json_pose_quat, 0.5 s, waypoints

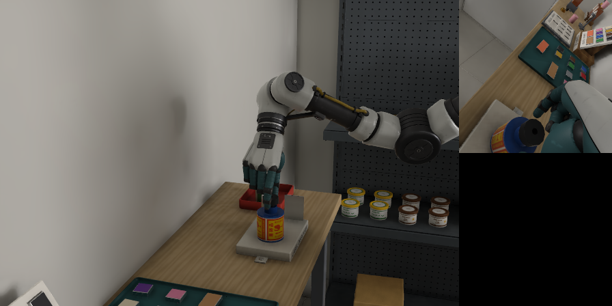R 542 -351 114, 0 0 -100, 50 86 0, 32, tips 15 15 124, 15 79 125, 7 44 74, -10 40 66, -21 39 59. Base. Camera 861 738 589, -20 -93 -31, -98 21 -2
{"arm": {"position": [0.542, -0.351, 0.114], "rotation": [0.001, -0.261, -0.965, -0.001], "gripper": 0.032, "thumb": [0.015, 0.015, 0.124], "index": [0.015, 0.079, 0.125], "middle": [0.007, 0.044, 0.074], "ring": [-0.010, 0.040, 0.066], "little": [-0.021, 0.039, 0.059]}, "base": [0.000, 0.000, 0.000]}

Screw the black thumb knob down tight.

{"arm": {"rotation": [-0.001, -0.262, -0.965, 0.000], "gripper": 0.001, "thumb": [0.017, 0.041, 0.119], "index": [0.017, 0.053, 0.120], "middle": [0.007, 0.044, 0.072], "ring": [-0.010, 0.040, 0.064]}}
